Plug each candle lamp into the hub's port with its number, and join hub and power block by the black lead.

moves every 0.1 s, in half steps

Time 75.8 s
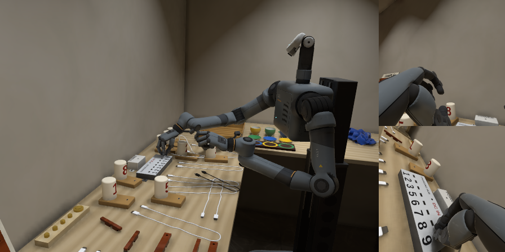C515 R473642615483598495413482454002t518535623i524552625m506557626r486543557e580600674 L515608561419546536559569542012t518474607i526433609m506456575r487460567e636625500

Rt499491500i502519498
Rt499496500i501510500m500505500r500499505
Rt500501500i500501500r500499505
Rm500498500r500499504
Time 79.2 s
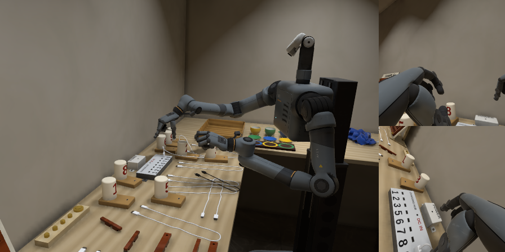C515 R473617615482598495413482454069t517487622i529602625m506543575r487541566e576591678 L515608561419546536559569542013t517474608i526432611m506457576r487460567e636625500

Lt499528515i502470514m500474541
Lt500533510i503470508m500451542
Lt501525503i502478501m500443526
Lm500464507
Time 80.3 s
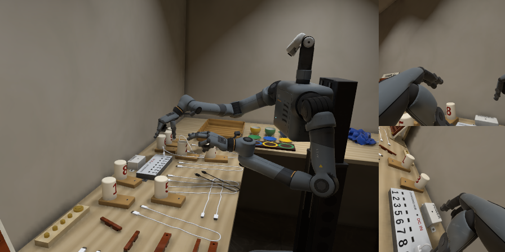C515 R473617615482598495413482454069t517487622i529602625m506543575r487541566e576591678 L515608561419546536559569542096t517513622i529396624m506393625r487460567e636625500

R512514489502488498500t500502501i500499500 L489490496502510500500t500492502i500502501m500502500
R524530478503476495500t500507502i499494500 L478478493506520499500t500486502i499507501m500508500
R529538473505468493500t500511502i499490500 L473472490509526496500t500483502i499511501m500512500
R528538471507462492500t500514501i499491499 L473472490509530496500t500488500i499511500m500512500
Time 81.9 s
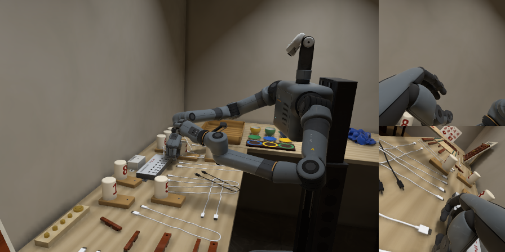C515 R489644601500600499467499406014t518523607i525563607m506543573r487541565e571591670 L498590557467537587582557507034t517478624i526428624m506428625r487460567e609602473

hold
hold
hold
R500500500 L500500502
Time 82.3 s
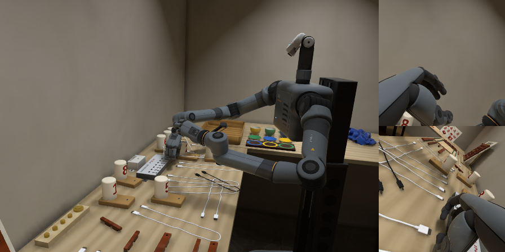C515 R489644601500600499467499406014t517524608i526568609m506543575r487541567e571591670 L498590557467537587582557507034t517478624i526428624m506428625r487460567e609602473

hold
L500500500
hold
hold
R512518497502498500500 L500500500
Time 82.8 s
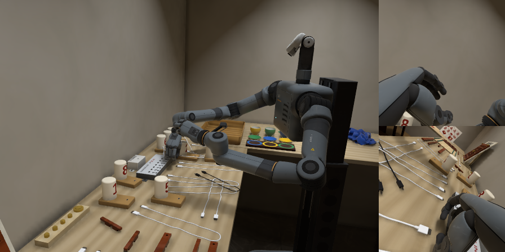C515 R489645601500600499467500406014t517524608i526568609m506543575r487541567e571591670 L498590557467537587582557507034t517478624i526428624m506428625r487460567e609602473

R524536497502496500500
R522540497502494500500
R510532500
R502518500
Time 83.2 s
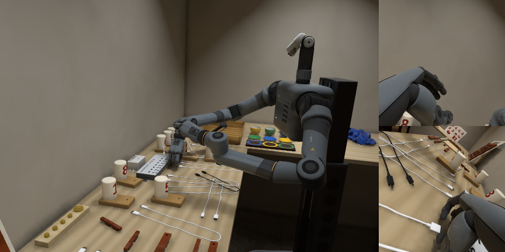C515 R493652600501600501470501405014t517524608i526568609m506543575r487541567e573594669 L498590557467537587582557507034t517478624i526428624m506428625r487460567e609602473

hold
hold
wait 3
R502500500
hold
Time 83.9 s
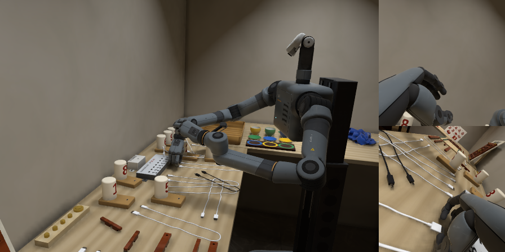C515 R493653600500600501470501405014t517524608i526568609m506543575r487541567e573594669 L498590557467537587582557507034t517478624i526428624m506428625r487460567e609602473

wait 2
R500502502
R500504502
R500508500
R500510500
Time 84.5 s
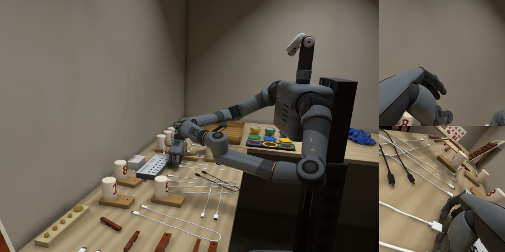C515 R493653600500600501470501405014t517524608i526568609m506543575r487541567e573595669 L498590557467537587582557507034t517478624i526428624m506428625r487460567e609602473

R500510500
R500508500
R502508500
R502510500
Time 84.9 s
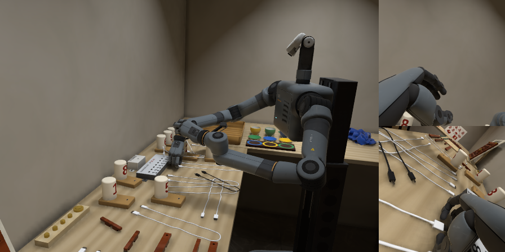C515 R493655600500600501469501405014t517524608i526568609m506543575r487541567e573595669 L498590557467537587582557507034t517478624i526428624m506428625r487460567e609602473

R500500500t501501500
hold
hold
hold
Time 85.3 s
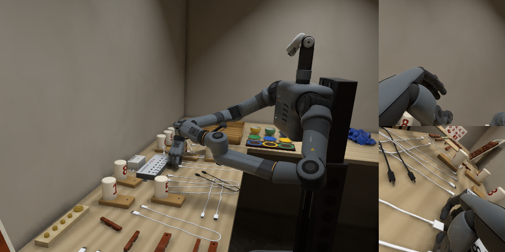C515 R493655600501600501470501405014t517525608i526568609m506543575r487541567e573595669 L498590557467537587582557507034t517478624i526428624m506428625r487460567e609602473

hold
hold
hold
R502502500
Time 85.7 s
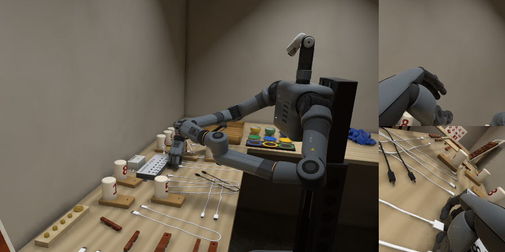C515 R493655600501600501470501405014t517525608i526568609m506543575r487541567e573595669 L498590557467537587582557507034t517478624i526428624m506428625r487460567e609602473

R502504500t500503500i500497500
Rt500505500i500495500
hold
Ri499495500
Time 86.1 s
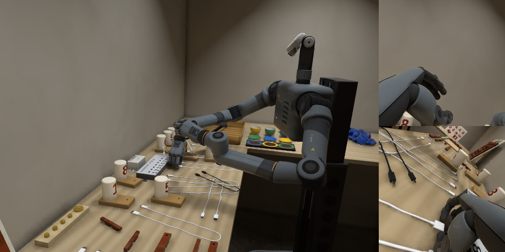C515 R493655600500600501470501405008t517528608i525564609m506543575r487541567e573595669 L499590557467537587582557507034t517478624i526428624m506428625r487460567e609602473

Rt500502500i499495500
Ri500495500
Rt500502500i500495500
Rt500500499i500498499r500500499
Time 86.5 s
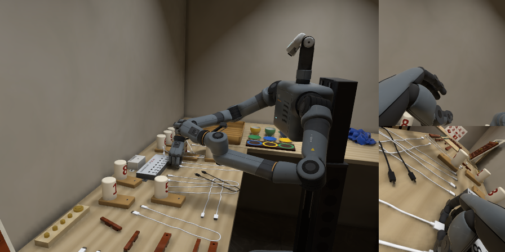C515 R493655600501600501470501405004t517530608i525559609m506543575r487541567e573595669 L498590557467537587582557507034t517478624i526428624m506428625r487460567e609602473

Rt501504498i500495497m500500497r500500497
R500504502t501508496i499492495
R500504500t501509496i499492495m500500497r500500497
R500504500t501511496i499490495m500500497r500500497
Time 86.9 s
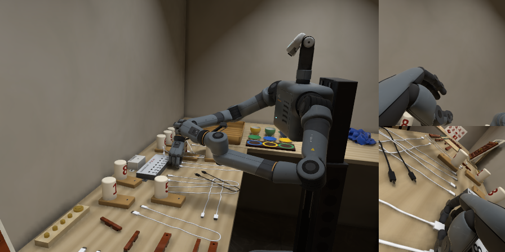C515 R493655600500600501469501405003t517531607i525558608m506544572r487541564e573595669 L498590557467537587582557507034t517478624i526428624m506428625r487460567e609602473

Rm500500497r500500497
Rm500500497r500500497
R500506500m500500497r500500497
hold
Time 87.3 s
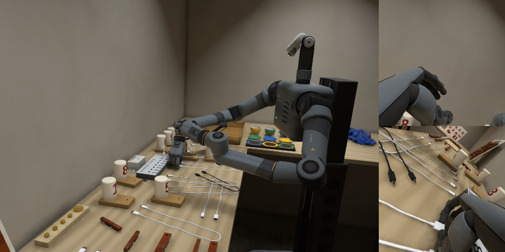C515 R493655600500600501469501405003t517531607i525558609m506544568r487541560e573595668 L498590557467537587582557507034t517478624i526428624m506428625r487460567e609602473

Rm500500497r500501497
hold
hold
R500490502m500501498r500501499
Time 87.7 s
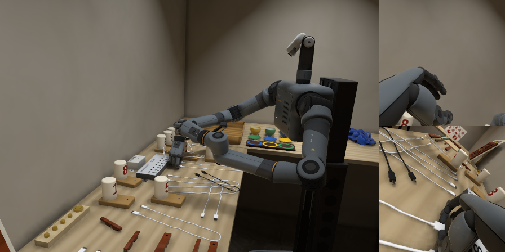C515 R493655600500600501469501405003t517531607i525558609m506544565r487542557e573595668 L499590557467537587582557507034t517478624i526428624m506428625r487460567e609602473

R500472502
R498446498
R500430498500502500500
R503438497504512501500
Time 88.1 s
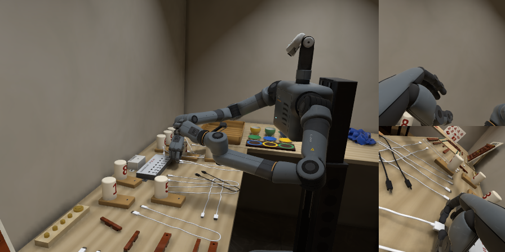C515 R493646600500600501469501405003t516532607i525558609m506545564r486542557e573592671 L498590557467537587582557507034t517478624i526428624m506428625r487460567e609602473

R505456493511524504500
R504466491515536505500
R506466488517544504500
R507466486519550504500
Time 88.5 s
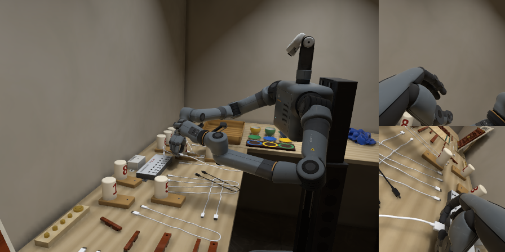C515 R494637599499599512446509416003t516532607i525558609m506545564r486542557e573591673 L498590557467537587582557507034t517478624i526428624m506428625r487460567e609602473

R507470484522552505500
R507472484518554508500t503510496i499489493
R507472484513552513500
R511474487501548522500
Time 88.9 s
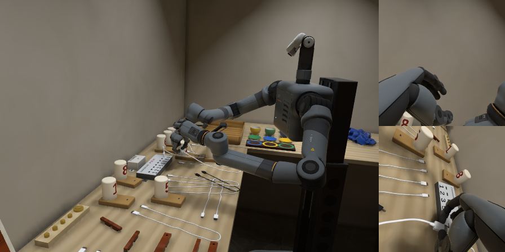C515 R495631597501597524420515441003t517531607i525558609m506545564r486542557e570591669 L498590557467537587582557507034t517478624i526428624m506428625r487460567e609602473

R514476489489542533500
R514478491484540538500
R514478491482540541500
R516480488482540541500e523534493
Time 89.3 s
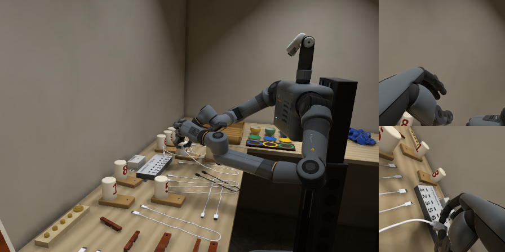C515 R497625594481596518404486474003t517531607i525558609m506545564r486542557e576598669 L498590557467537587582557507034t517478624i526428624m506428625r487460567e609602473

R515482484480538539500e522532487
R515482486472528539500e530532497
R516480490463516537500 L502500502
R517482492459508536500 L511502512
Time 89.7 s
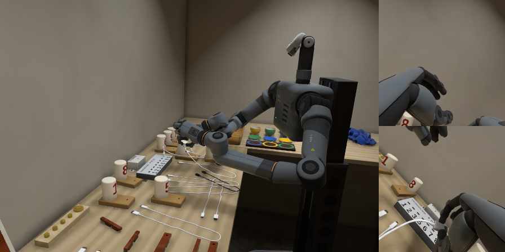C515 R500620591457590505410456502003t517531607i525558609m506545564r486542557e582605669 L498590557467537587582557507034t517478624i526428624m506428625r487460567e609602473

R517482492455504537500 L519504522
R516482490453502539500e551528519 L525508527
R516480488455500539500e546524514 L530510532
R515482486458500534500e540522503 L533514536
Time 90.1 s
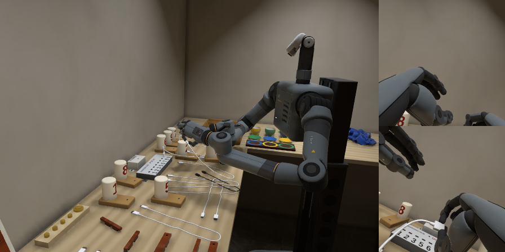C515 R502615588433571479426437522003t517531607i525558609m506545564r486542557e593611672 L503592562467537587582557507034t517478624i526428624m506428625r487460567e611605475

R515482486462500531500e534522497 L533518540
R513482487467500528500e523518493 L528526541
R511484487472500523500e514512491 L517532537
R506488490482500512500 L505536530
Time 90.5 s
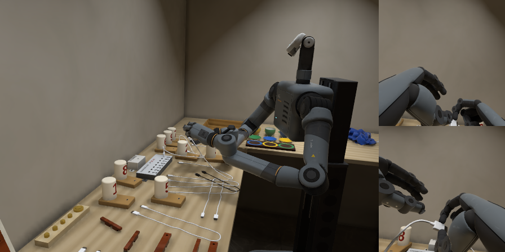C515 R505610584420549465440431540003t517531607i525558609m506545564r486542557e598615671 L509597571467537587582557507034t517478624i526428624m506428625r487460567e615611480

L499538523
R500500500 L496534517
L495526513
L497516507
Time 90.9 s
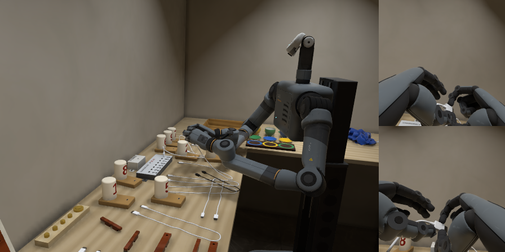C515 R505609584419546463441431542003t517531607i525558609m506545564r486542557e598615670 L508605575467537587582557507034t517478624i526428624m506428625r487460567e616616486

L498506502
hold
hold
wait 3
L502498498
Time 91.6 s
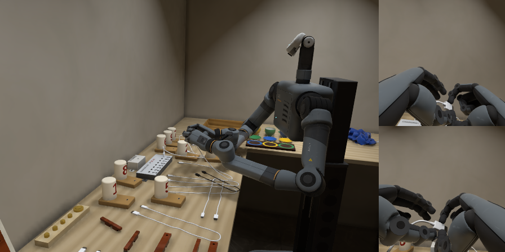C515 R505609584420547463441431542003t517531607i525558609m506545564r486542557e598615670 L508605575467537587582557507034t517478624i526428624m506428625r487460567e616617487

hold
hold
hold
L499498504503494487500t500496500i500504500m500504500
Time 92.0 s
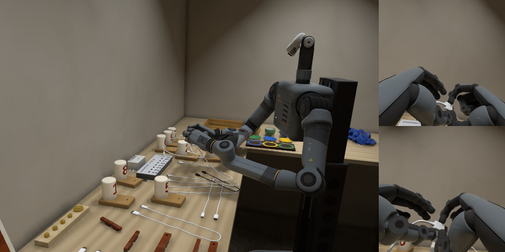C515 R505609584420547463441431542003t517531607i525558609m506545564r486542557e598615670 L508605575467537587583556508034t517478624i526428624m506428625r487460567e616617487

L495498507505488476500t500492499i500503500m500504499r500500499
L496498509508486470500t500498500i500501500m500502500r500501500
L497498507509484465500t500496499i500501500m500502499r500501500
L497498507508480461500t501487497i499507499m500507498r500500498
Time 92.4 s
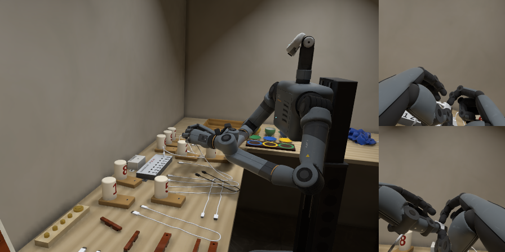C515 R505609584420547463441431542003t517531607i525558609m506545564r486542557e598615670 L507605577466540585592534521024t517472623i526431624m506432624r487460567e611611482

L495500507507480459500t500498500i500501500m500501500r500499500e456464479
L495500507508482461500t500505501
L497500507505484468500
L496502511503488477500r500500501
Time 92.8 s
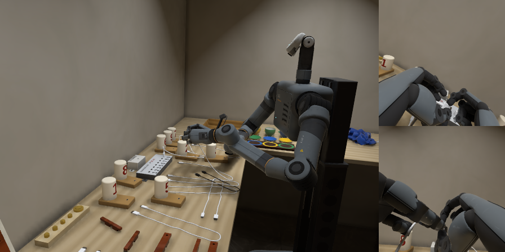C515 R505609584420547463441431542003t517531607i525558609m506545564r486542557e598615670 L507605578466544583594508534025t517474623i525432624m506432624r487459566e603606479

L497504513503492485500t500498500i500502500m500502500
Rt503509497 Lt500495500i500504500m500504500
L498500502m500504500
Lt500496500i500504500m500504500
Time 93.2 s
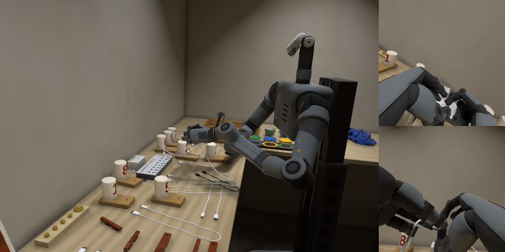C515 R505609584420547463441431542003t518531607i525558609m506545564r486542557e598615670 L506605580466545583593503537017t517470623i525435624m506436624r487459567e601606481

L500500500t500497500i500504500m500504500
Lt500497500i500504500m500505500
Lt500497500i500504500m500505500
Lt500496500i500500501m500505500
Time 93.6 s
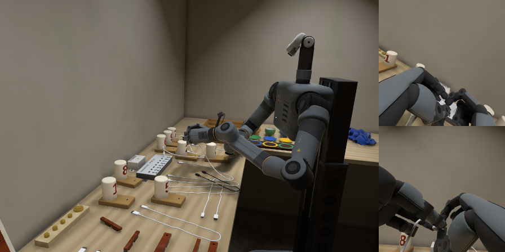C515 R505609584420547463441431542003t518531607i525557609m506545564r486542557e598615670 L506606580466545583593503536009t517466623i525439625m506442624r487459567e600606481

Li500499500m500505500
Lt499496500m500505500
Lt499496500m500499500
Lt500499500i500501500m500501499
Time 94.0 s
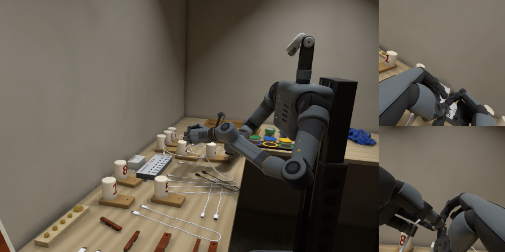C515 R505609584420547463441431542003t518531607i525557609m506545564r486542557e599615670 L506605580466545583593503536005t517463624i525438625m506443625r487459567e601606481

Lt501489496i499507498m500507497r500500499
Lt502481492i499511497m500512495r500500497
Lt502483493
Lt502481492i499509497m500512494r500500497
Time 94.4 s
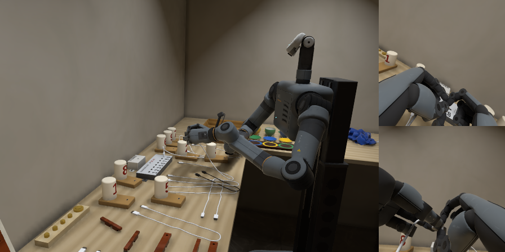C515 R505609584419547463441431542003t518531608i525557609m506545564r486542557e599615670 L506606579466545583593503537000t517460623i524443624m506444625r487459565e601606481

Lt502479490i499509496m500514493r500500497
Lt503477489i499510496m500515492r500500497
Rt500511496 Lt503474487i499511495m500517491r500500497
Li499510496r500500497
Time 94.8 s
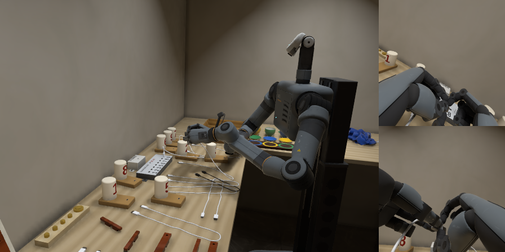C515 R505609584419546463441431542003t518531608i525557609m506545564r486542557e599615670 L506606579466545583593503537000t518458622i524445623m506444625r487459561e601606481

hold
Lr500499497
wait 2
Rt501506497i500494496 Li499510496r500499499
Rt500501500i500499500
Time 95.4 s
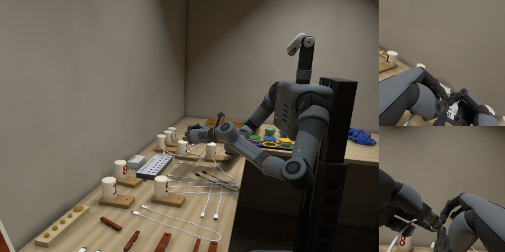C515 R505609584419546463441431542003t517531608i525557609m506545564r486542557e599615671 L506606579466545583593503537000t518458622i524445623m506444625r487458557e601606481

Rt500499500i500501500
Rt500498500i500502500
Rt500497500i500503500
Rt500497500i500503500
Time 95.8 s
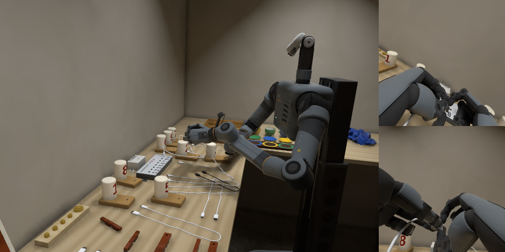C515 R505609584419546463441431542005t517529608i525558608m506545564r486542557e599615671 L506606579466545583593503537000t518457622i524445623m506444625r486457557e601606481

Rt500496500i501508501m500499503r500499503
Rt500498500i501509501m500499507r500499505
Ri501510502m500499507r500499505
Ri501509502m500500506r500499506 L502502502500500498500
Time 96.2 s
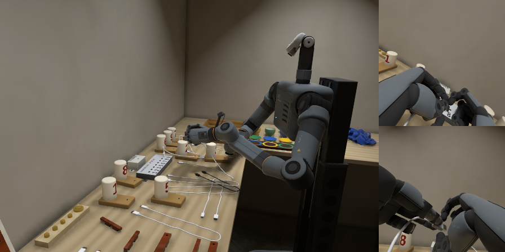C515 R505609584420547463441431542011t517526608i526564607m506543570r487541561e599615671 L506605579466545583593503537000t519457622i524444623m506444625r486457557e600606481

R500496502i501508503m500500504r500499505
R508494508m500500503
R516492517i500500501r500500502 Lt502477489
R524490523i500496500 Lt501484494i500506498m500513494r500499499
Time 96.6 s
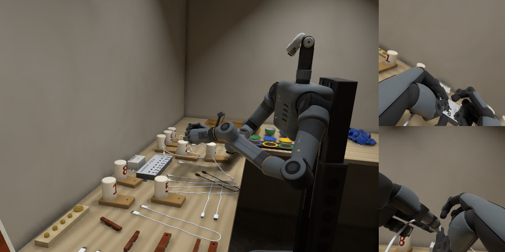C515 R507608586420547463441431542014t517526608i526571610m506543574r487540566e600615672 L506606580466545583593502537000t519457622i524445623m506444625r486457557e600606481

R523490521t500501500i500495499 Lt501484493
R515494513
Lm500514493
hold
